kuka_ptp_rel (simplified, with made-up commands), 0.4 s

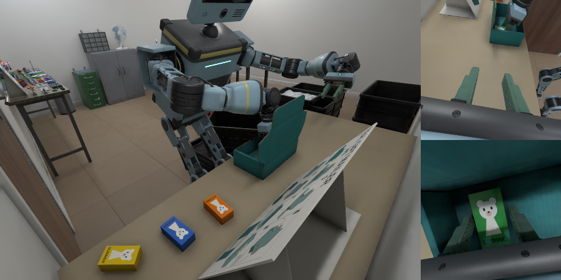R joints 116 24 -101 100 -110 76 -99, 535 -74 25, 26 -1 -97, -1 -100 0, 56. L joints 90 47 -44 72 -60 86 -76, 589 253 167, 0 -86 -52, -99 6 -9, 38. Torso joints 381. Base. Camera 869 -717 478, -64 58 -50, 69 72 -5

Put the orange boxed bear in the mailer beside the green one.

R: PTP_REL {A1 7.31, A2 1.15, A3 2.64, A4 2.09, A5 7.25, A6 4.06, A7 -1.28}
L: PTP_REL {A1 1.15, A2 -0.76, A3 0.65, A4 -3.56, A5 2.47, A6 1.69, A7 2.34}
SET_torso({t1 -5.3})
